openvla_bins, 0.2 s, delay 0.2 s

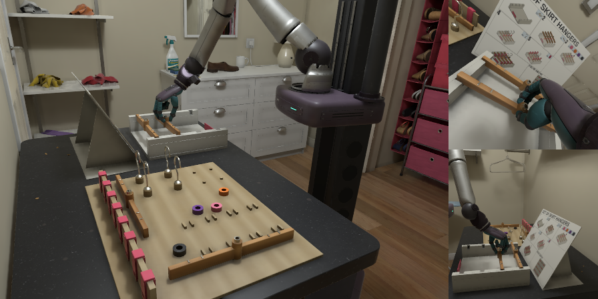R -229 -122 1308, -8 93 36, -92 8 -39, 13, tips 14 32 124, 24 60 125, 6 61 125, -10 37 63, -21 40 52. Base. Camera 1223, 3 -93 -37

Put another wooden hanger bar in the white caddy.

128 128 128 128 128 128 35 127 115 132 129 134 130 128 135 131 128 127 129 128 128 128 128 128 128
